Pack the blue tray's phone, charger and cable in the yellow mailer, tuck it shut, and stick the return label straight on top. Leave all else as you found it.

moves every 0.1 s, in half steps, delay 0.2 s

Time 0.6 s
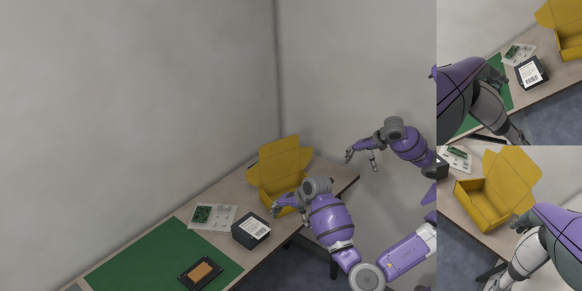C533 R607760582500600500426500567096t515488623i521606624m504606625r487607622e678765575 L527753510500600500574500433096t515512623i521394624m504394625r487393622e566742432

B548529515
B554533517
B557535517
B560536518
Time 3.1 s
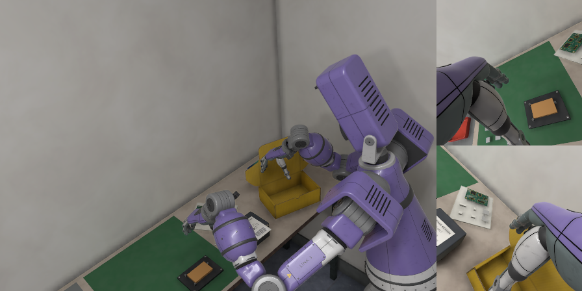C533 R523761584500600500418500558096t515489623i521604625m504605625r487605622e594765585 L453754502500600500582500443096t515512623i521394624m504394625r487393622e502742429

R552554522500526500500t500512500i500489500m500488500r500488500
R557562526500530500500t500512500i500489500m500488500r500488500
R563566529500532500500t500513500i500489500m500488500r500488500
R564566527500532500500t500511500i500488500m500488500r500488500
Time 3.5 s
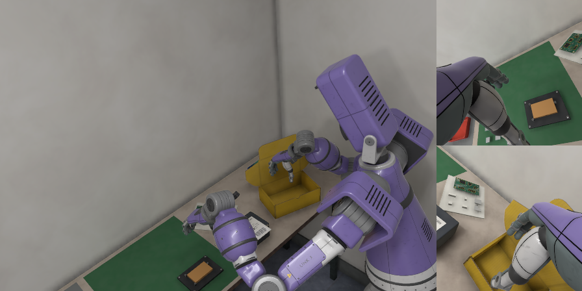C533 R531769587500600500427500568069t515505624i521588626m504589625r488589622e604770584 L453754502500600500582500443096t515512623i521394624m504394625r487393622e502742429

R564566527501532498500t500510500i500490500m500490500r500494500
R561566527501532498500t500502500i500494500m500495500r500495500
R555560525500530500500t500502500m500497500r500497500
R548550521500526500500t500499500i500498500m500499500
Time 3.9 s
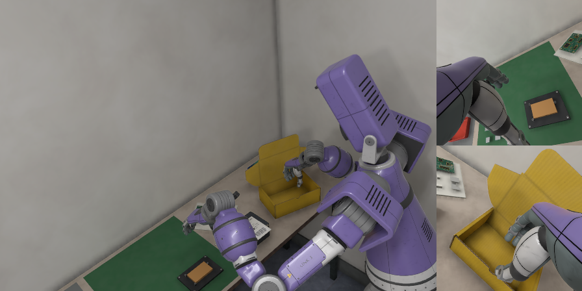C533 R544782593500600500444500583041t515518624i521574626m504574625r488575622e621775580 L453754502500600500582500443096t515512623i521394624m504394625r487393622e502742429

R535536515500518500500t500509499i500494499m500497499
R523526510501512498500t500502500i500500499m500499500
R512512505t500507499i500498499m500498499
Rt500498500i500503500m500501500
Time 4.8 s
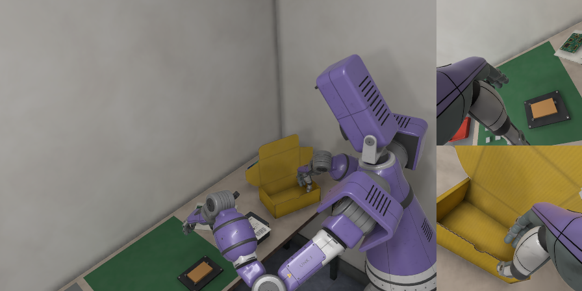C533 R555794598500600500462500592034t515523624i521571625m504571625r488572622e634777574 L453754502500600500582500443096t515512623i521394624m504394625r487393622e502742429

R500520500t500505500i500494500m500495500r500495500
R500526500t500504500i500495500m500495500r500495500e513498498
R501534498t500504500
R503538500t500505499i500497499m500499500
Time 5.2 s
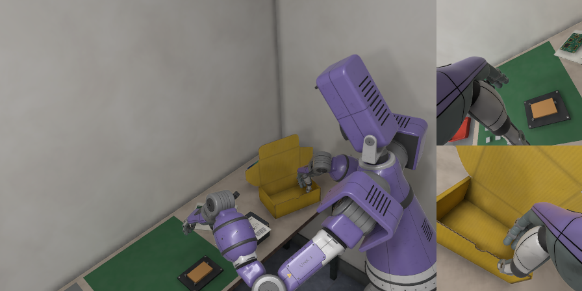C533 R555796598500600500461500592024t515527624i521566626m504567625r488567622e634777574 L453754502500600500582500443096t515512623i521394624m504394625r487393622e502742429

R503538500t500501500i500499500m500499500
R500532500t500505498i500497499m500498499
R500522500t501512496i500493498m500496498
R500514500t500499500i500501500m500500501
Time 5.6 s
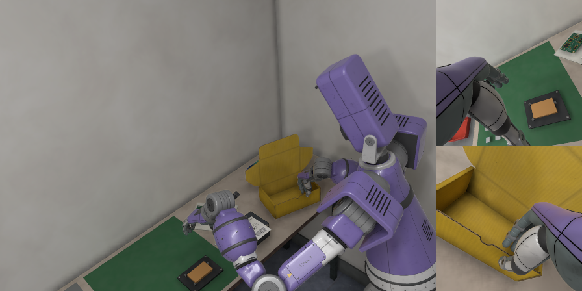C533 R555803598500600500461500592016t515532624i521562625m504563625r488563622e638777572 L453754502500600500582500443096t515512623i521394624m504394625r487393622e502742429

Ri500503501m500501501
R500504500t499492503
hold
R500500500t500503500i500496500m500495500r500495500
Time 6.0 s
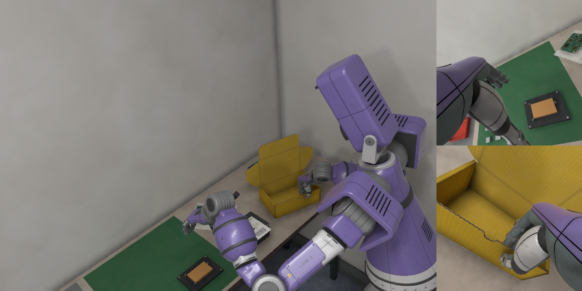C533 R555807598500600500461500592012t515535623i521561625m504562625r488563622e638777571 L453754502500600500582500443096t515512623i521394624m504394625r487393622e502742429

Rt500506500
Rt500506500i500495500m500495500r500495500
Rt500504500i500495500m500495500r500495500
Rt500504500i500495500m500495500r500495500
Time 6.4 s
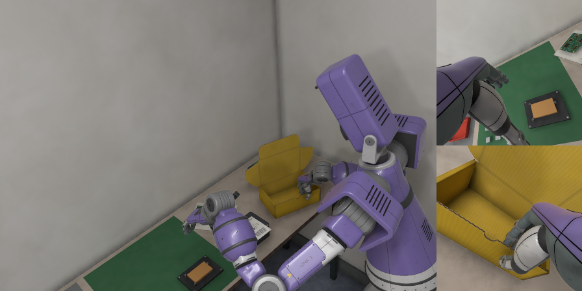C533 R555807598500600500461500592010t515534624i521559625m504559625r488559622e638777571 L453754502500600500582500443096t515512623i521394624m504394625r487393622e502742429

Rt500504500i500495500m500495500r500494500
Rt500505500i500495500m500498500
Rt500505498i500498499m500498499r500495500
Rt501514494i499494496m500496497r500497499
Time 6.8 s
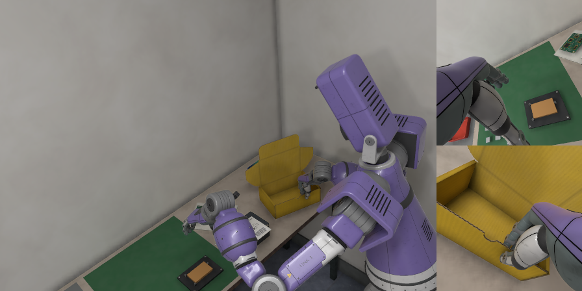C533 R555807598500600500461500592001t515538625i521554626m504554626r488554622e638777571 L453754502500600500582500443096t515512623i521394624m504394625r487393622e502741429

Rt502522490i499489494m500494496r501495498
Rt503523490r501495498
Ri499488495r501496498
Rt502521491
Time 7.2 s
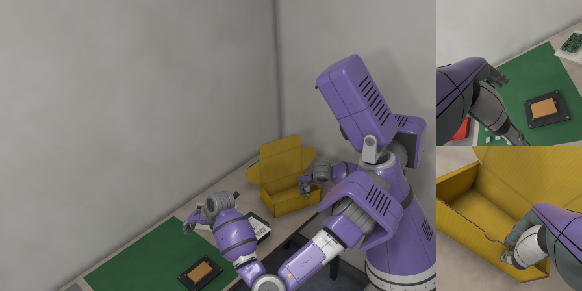C533 R555807598500600500461500592000t515540624i521553625m504552625r487551622e638777571 L453754502500600500582500443096t515512623i521394624m504394625r487393622e502742429

hold
Rm501495498r500498499
R500500500500498500500
R501500498500494500500
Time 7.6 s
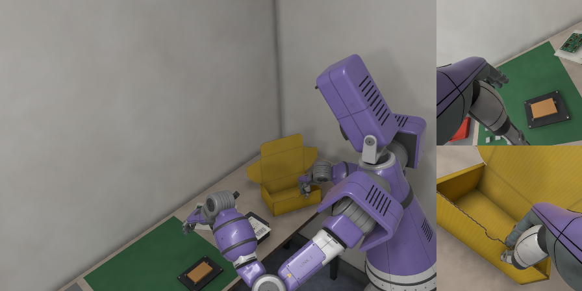C533 R555807598500600500461500592000t515540624i520553625m504552624r488550622e638777571 L453754502500600500582500443096t515512623i521394624m504394625r487393622e502742429

R503500500500488500500
R504500498500480500500
R504500498499474502500
R507500498499468502500
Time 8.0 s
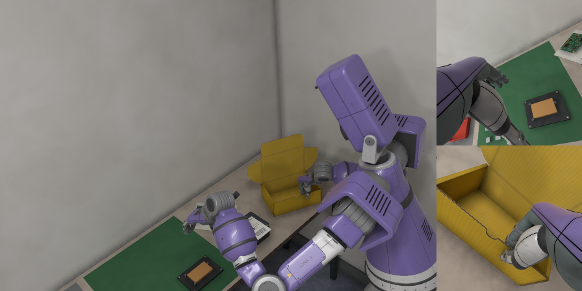C533 R556807597500600500457500590000t516540624i520554625m504552625r487550621e640776572 L453754502500600500582500443096t515512623i521394624m504394625r487393622e502742429

R506498500500464500500t501520491i500486494m500496498r500498499
R504498501500462500500
R503500503500462500500
R503500505500462500500
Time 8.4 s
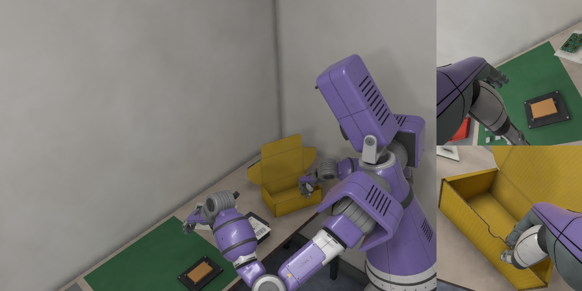C533 R557807597500600500442500581000t516541624i520554625m504551624r488549621e647772576 L453754502500600500582500443096t515512623i521394624m504394625r487393622e502742429

R501500508500462500500e524456542
R499500510500462500500
R497500513498462499500
R495500514498462499500
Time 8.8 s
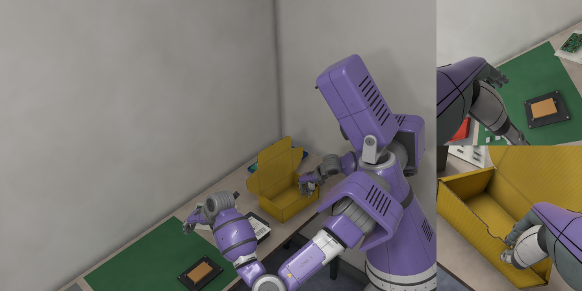C533 R557807598500600501420500560000t516541624i521554625m504551625r487548620e652764583 L453754502500600500582500443096t515512623i521394624m504394625r487393622e502742429

R492500515499464502500t499520491m500497498
R491500516499464502500
R488500519500462500500
R486500522500462500500
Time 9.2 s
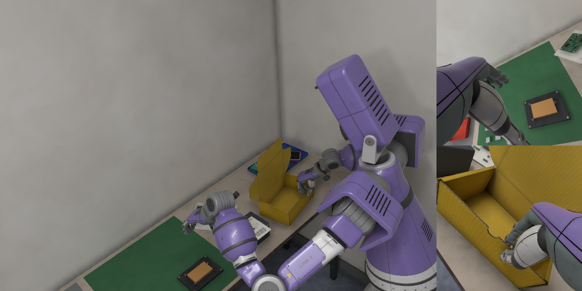C533 R556807601500600500407500537000t516541624i521554625m504551625r487548620e654755591 L453754502500600500582500443096t515512623i521394624m504394625r487393622e502742429

R482500524500462500500
R479500527500462500500
R475500529500462500500
R472500532500464500500
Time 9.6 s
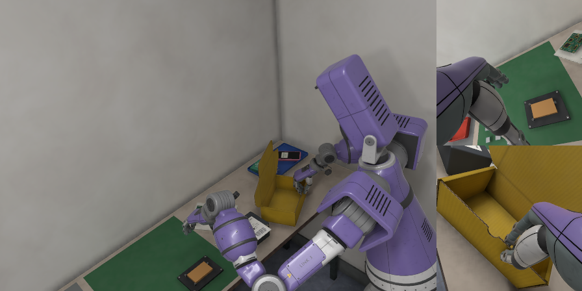C533 R553807605500600500401500512000t516541624i521554625m504551624r487548620e651749598 L453754502500600500582500443096t515512623i521394624m504394625r487393622e502742429

R471500530500466500500
R473498527500468500500t498520492m501498500r501498500
R479498521500474500500
R484500515500482500500
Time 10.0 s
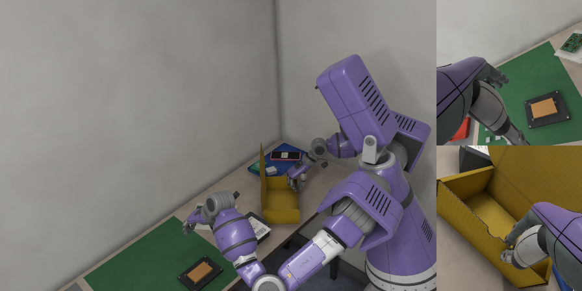C533 R548807611500600500401500489000t516541624i521554625m504552624r487548620e643749602 L453754502500600500582500443096t515512623i521394624m504394625r487393622e502742429

R491500508500490500500t499510496i499493497m500499499r500499499
Rt500500499i500499500m500500499r499500500
Rt500499500i500501500m499501500r499502500
Rt500499500i500502500m499502500
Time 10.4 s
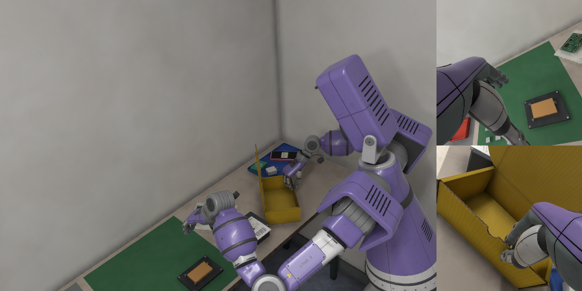C533 R544807615500600500404500474000t516540624i521554625m504552625r488548621e637750603 L453754502500600500582500443096t515512623i521394624m504394625r487393622e502742429

Rt500499500i500502500m500503500r500503500
Rt500498500i500503500m500503500r500504500
Rt499494500i500505500m500507500r500509500
Rt499495500i500504500r500509500
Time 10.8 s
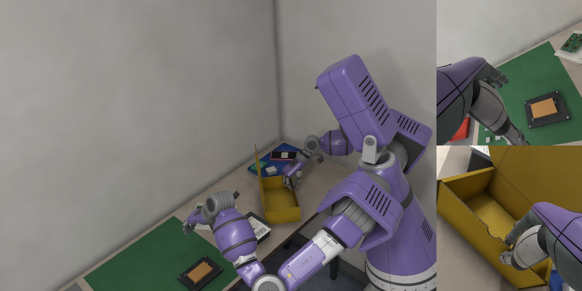C533 R544807615500600500404500473003t516538624i521557626m504554625r487550621e636750603 L453754502500600500582500443096t515512623i521394624m504394625r487393622e502742429

Rr500508501
Rr500505501
hold
Rm501501501
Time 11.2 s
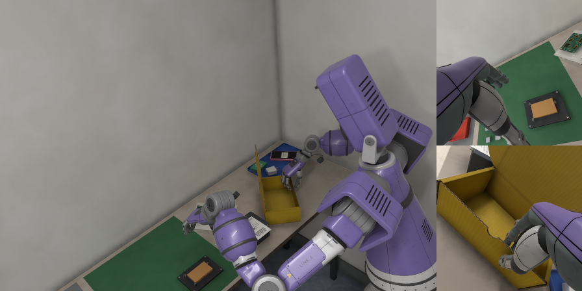C533 R544807615500600500404500473014t515533624i521561626m503560625r487560621e636750603 L453754502500600500582500443096t515512623i521394624m504394625r487393622e502742429

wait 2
R500488500t500494500i500506500m500506500r500506500
R499474502t500492500i500508500m500508500r500508500
R500458506500504500500
R501450511500508500500t500498500i500501500m500501500r500501500
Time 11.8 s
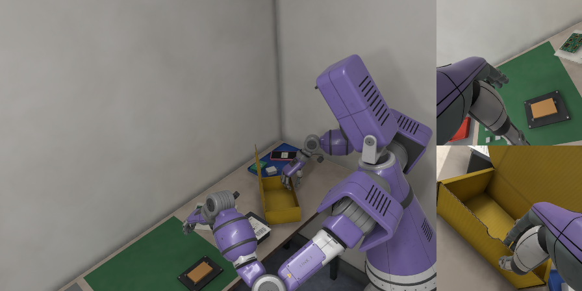C533 R544805615500600500404500473020t515530624i521564626m504564625r487565622e637750603 L453754502500600500582500443096t515512623i521394624m504394625r487393622e502742429

R503448521500516500500t500495500i500504500m500504500r500504500
R505452531500524500500t500490500i500509500m500509500r500510500
R508462539500532500500t500485500i500515500m500515500r501513500
R507472543500534500500t500483500i500517500m500517500r501515500
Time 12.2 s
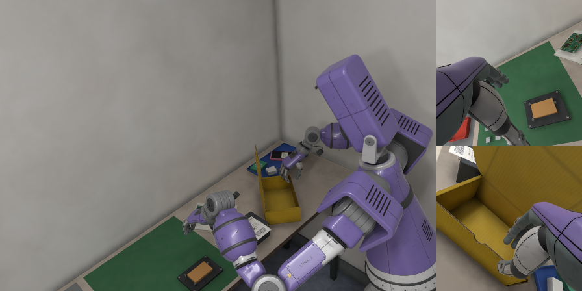C533 R544797617500600500402500478029t515525624i521568626m504569626r487569622e638746605 L453754502500600500582500443096t515512623i521394624m504394625r487393622e502742429

R507478549500538500500t500482500i500518500m500518500r500518500
R507480549500540500500t500483500i500516500m500516500r500517500
R507480549500540500500r500512499
R507478549500540500500
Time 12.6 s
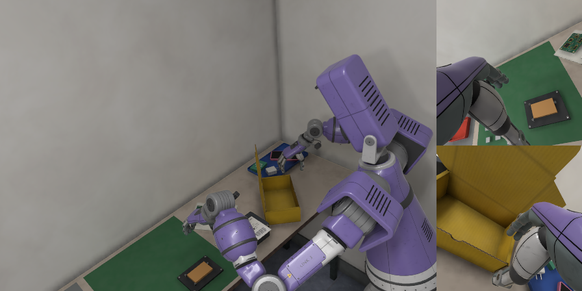C533 R546790627500600500400500505074t515503624i521591626m504591626r488591622e641743606 L453754502500600500582500443096t515512623i521394624m504394625r487393622e502742429

R507480549500538500500r500502500
R507480549502538501500
R507480549502538501500
R509478548501540498500
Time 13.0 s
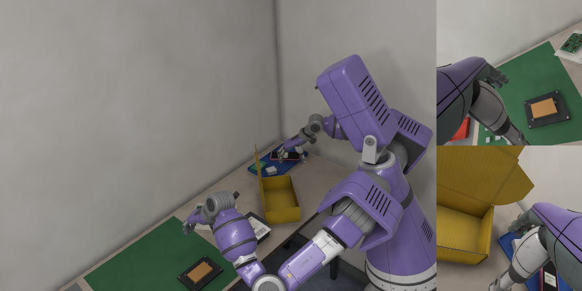C533 R547785637500600499405500532089t515494624i521599626m504598626r488599622e641741607 L453754502500600500582500443096t515512623i521394624m504394625r487393622e502742429

R507480546501538498500
R506480548500538500500
R507480549500538500500
R507478549500540500500
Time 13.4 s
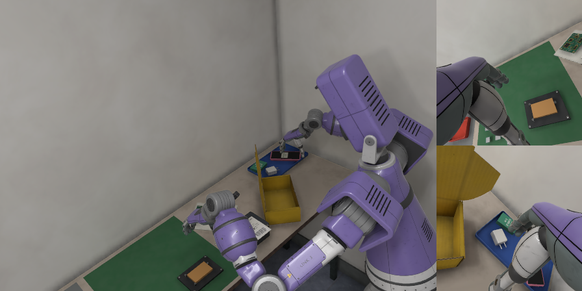C533 R549781647500600500418500557089t515494624i521599626m504598626r488599622e639740608 L453754502500600500582500443096t515512623i521394624m504394625r487393622e502742429

R507480546501538498500
R507480546501538498500
R507480546500538500500
R507480549500540500500
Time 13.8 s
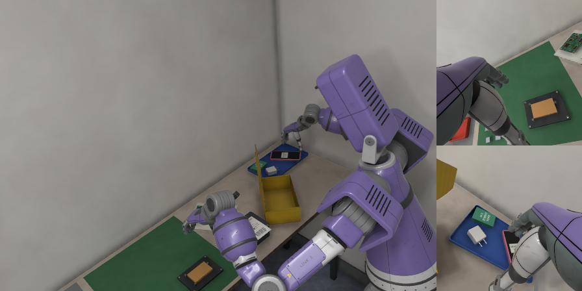C533 R550777657500600500436500577089t515494624i521599626m504598626r488599622e635741609 L453754502500600500582500443096t515512623i521394624m504394625r487393622e502742429

R506480548501538498500
R506480548501538498500
R507480549500538500500
R509480548502538501500
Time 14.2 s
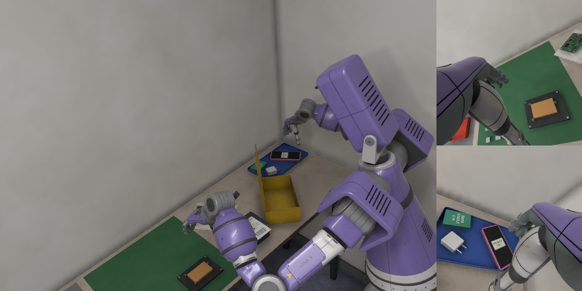C533 R552773665500600499457501590089t515494624i521599626m504598626r488599622e628741610 L453754502500600500582500443096t515512623i521394624m504394625r487393622e502742429

R507480549503538500500
R507480549501538498500
R507478549501540498500
R507480546500538500500
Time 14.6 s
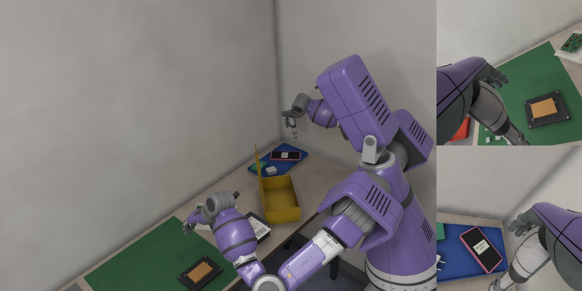C533 R553769677500600500486500599089t515494624i521599626m504598626r488599622e619739611 L453754502500600500582500443096t515512623i521394624m504394625r487393622e502742429

R506482542500534500500
R505484537501528498500
R504488525503522500500
R504492517503514500500
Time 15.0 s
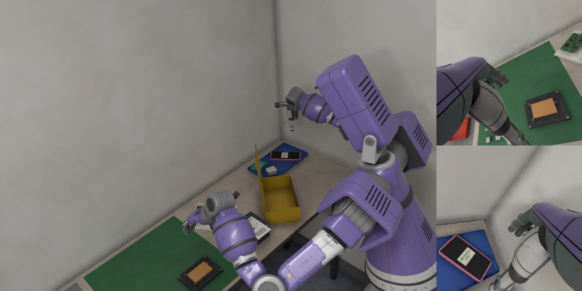C533 R555765685500600499510501600089t515494624i521599626m504598626r488599622e608734612 L453754502500600500582500443096t515512623i521394624m504394625r487393622e502742429

R501498508500506500500
R500498503500502500500
hold
hold
